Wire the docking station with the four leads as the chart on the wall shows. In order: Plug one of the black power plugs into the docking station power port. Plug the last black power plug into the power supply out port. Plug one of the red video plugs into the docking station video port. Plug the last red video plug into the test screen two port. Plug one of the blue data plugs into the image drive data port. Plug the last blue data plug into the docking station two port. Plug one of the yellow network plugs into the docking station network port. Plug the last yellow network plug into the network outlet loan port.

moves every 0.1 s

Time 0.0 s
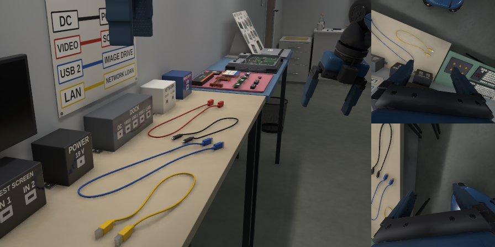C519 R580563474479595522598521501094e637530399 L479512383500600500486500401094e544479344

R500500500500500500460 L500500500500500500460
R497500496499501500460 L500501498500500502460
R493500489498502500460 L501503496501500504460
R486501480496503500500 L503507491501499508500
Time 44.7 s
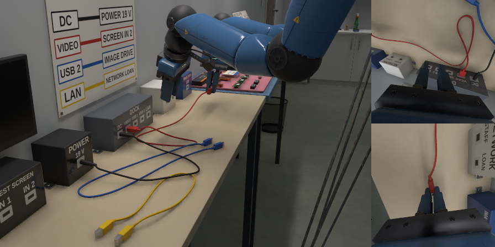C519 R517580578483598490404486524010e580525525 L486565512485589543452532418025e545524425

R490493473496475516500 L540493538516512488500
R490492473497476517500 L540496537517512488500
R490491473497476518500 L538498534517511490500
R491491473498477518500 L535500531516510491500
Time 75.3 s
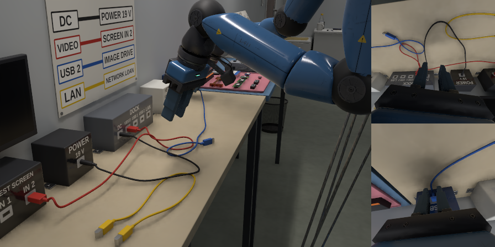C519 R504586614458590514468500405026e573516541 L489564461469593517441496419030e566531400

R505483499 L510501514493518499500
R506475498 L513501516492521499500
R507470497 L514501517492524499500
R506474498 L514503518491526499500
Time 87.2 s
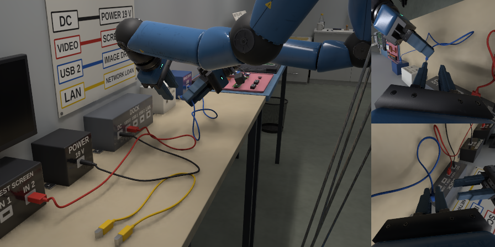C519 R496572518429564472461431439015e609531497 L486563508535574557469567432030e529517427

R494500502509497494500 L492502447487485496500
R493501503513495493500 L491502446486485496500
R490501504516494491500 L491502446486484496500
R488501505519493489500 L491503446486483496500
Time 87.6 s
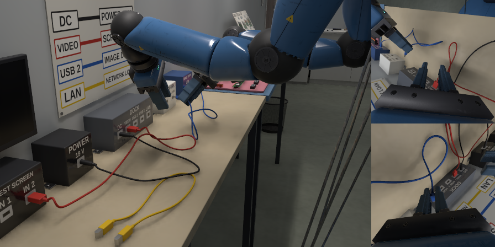C519 R493572520437576481460448425015e603531500 L482563484527583549491553416030e536523416

R487501506521493488500 L491503445487483496500
R488500506521493489500 L491503445487484496500
R489499505519493490500 L491504445487483497500
R490499505516494491500 L491504445488483498500
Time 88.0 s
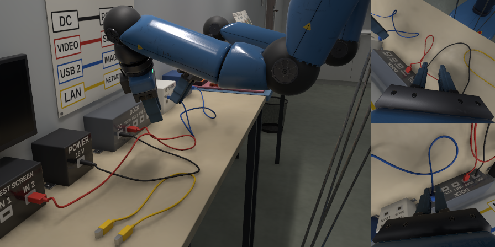C519 R488572522452588501463480409015e593530503 L479564460520590539517536408030e540526409

R492499504514495492500 L492504445488483498500
R494499503510496494500 L492505446488482499500
R496499502507498496500 L491506446489482500500
R498499501504499498500 L491506445489482500500
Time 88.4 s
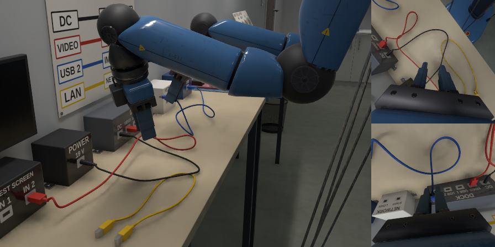C519 R485572524460591513467499406015e586530503 L475566436513595528542520411030e544528403

L491506445489481500500
L491507445490481501500
L491507445490481502500
L491506445490481502500
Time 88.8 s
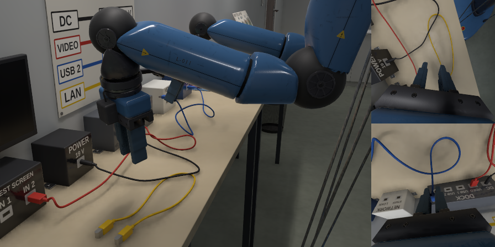C519 R484572524460591514468500405015e586530503 L472569412506598517565509425030e546528399

L491507446490482502500
L492507450490483501500
L493505457492485501500
L495504467494489501500
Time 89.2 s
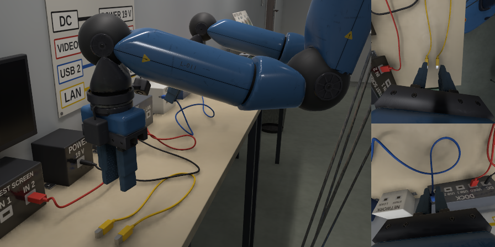C519 R484572524460591514468500405015e586530503 L469572391501600505582502443030e546528396

L496503477495492501500
L497501487
L499500495498498501500
hold
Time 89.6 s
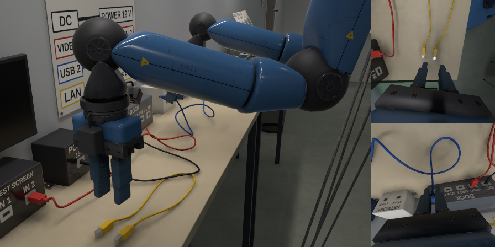C519 R484572524460591514468500405015e586530503 L468572384500600500587500450030e545528395

L501500500500500500500
hold
hold
hold
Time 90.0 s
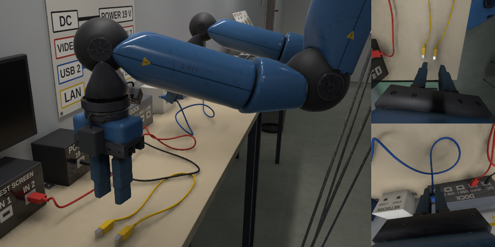C519 R484572524460591514468500405015e586530503 L468573384500600500587500450030e546528395

R496503494
R492508487
R488511481
R486513478
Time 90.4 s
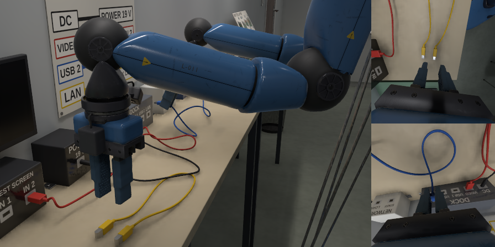C519 R481576517460591514468500405015e584529502 L468573384500600500587500450030e546528395

R487515482
R490516489
R493516496
R494516501
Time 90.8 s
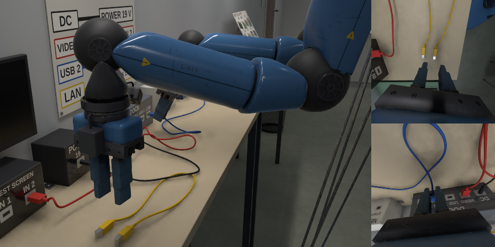C519 R476583513460591514468500405015e580528501 L468573384500600500587500450030e546528395

R494512502
R494508502
R494504503
R493502503
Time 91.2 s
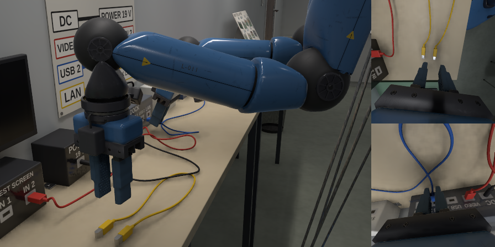C519 R473587514460591514468500405015e577527502 L468573384500600500587500450030e546528395

R493500502
R493500503
R493500503
R491500503
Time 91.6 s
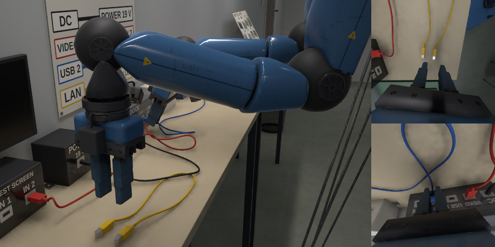C519 R471587515461591514468500405015e574526502 L468572384500600500587500450030e546528395

R490500504
R488500505
hold
hold
R495500502
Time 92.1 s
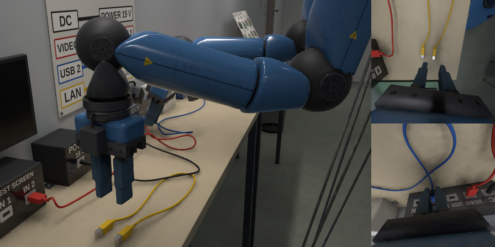C519 R470587515461591513468500405015e572526502 L468572384500600500587500450030e546528395

R497500501
R499500500
R501500500
R502500499
